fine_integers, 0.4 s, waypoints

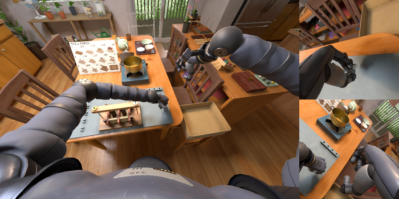R 519 -120 378, 0 0 -100, 90 43 0, 22, tips 17 21 106, 17 73 108, 6 44 74, -10 40 66, -21 39 60. L 531 -58 66, 0 1 -100, -71 70 1, 9, tips 16 -33 125, 24 -58 125, 6 -58 126, -10 -40 61, -21 -40 55. Base. Camera 124 5 701, 59 5 -81, 8 -100 0
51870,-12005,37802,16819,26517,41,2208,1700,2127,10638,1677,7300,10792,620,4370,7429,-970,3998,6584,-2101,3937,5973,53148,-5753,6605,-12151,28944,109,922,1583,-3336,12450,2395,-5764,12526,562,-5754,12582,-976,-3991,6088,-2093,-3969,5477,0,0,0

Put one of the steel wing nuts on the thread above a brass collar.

51832,-11924,37833,16814,26508,30,2231,1665,2052,10681,1632,7359,10803,622,4372,7439,-974,4003,6569,-2113,3944,5904,51074,276,13631,-16942,26411,42,0,1584,-4938,11949,2188,-5018,12228,560,-4845,12189,-972,-4101,5725,-2114,-4067,5215,-4,0,-4
